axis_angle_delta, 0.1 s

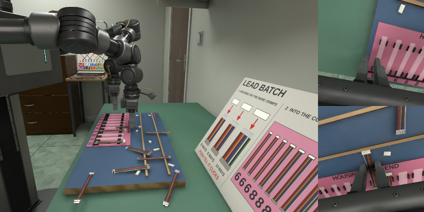R 510 77 36, -2 -1 -100, 31 -95 0, 19. L 371 233 58, 0 0 -100, 31 -95 1, 13. Camera 749 -638 339, -16 95 -28, 98 18 2

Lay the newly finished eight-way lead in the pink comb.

right position: -0.9 -0.2 -0.2; rotation: 0.32 -0.89 -0.32 1.2
left position: -0.3 0.8 0.3; rotation: 0.68 0.53 -0.50 0.1
